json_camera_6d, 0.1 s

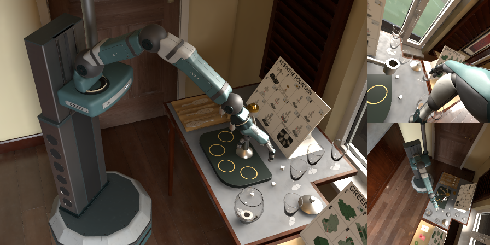R 272 112 1616, -4 73 68, 91 31 -28, 96, tips 16 -18 119, 21 107 123, 4 108 124. Base. Camera 1415, 4 -74 -67
{"arm": {"position": [0.272, 0.112, 1.616], "rotation": [0.410, -0.606, 0.681, 0.911, 0.306, -0.276], "gripper": 0.096, "thumb": [0.016, -0.018, 0.119], "index": [0.021, 0.107, 0.123], "middle": [0.004, 0.108, 0.124]}, "base": [0.000, 0.000, 0.000]}

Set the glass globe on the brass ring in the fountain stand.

{"arm": {"position": [0.263, 0.175, 1.594], "rotation": [0.476, -0.578, 0.663, 0.879, 0.340, -0.334], "gripper": 0.095, "thumb": [0.015, -0.016, 0.122], "index": [0.021, 0.109, 0.122], "middle": [0.004, 0.110, 0.123]}, "base": [0.000, 0.000, 0.000]}
